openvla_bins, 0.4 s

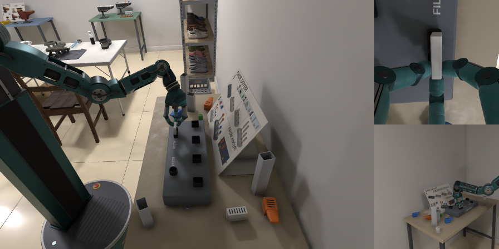R -53 -8 944, -4 88 48, -87 -27 42, 9, tips 0 -14 152, 12 7 152, -9 5 152. Base. Camera 689, -6 -78 -62

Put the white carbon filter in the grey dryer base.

128 134 132 119 129 128 0 128 129 127 127 127 127 128 128 128 128 128 128
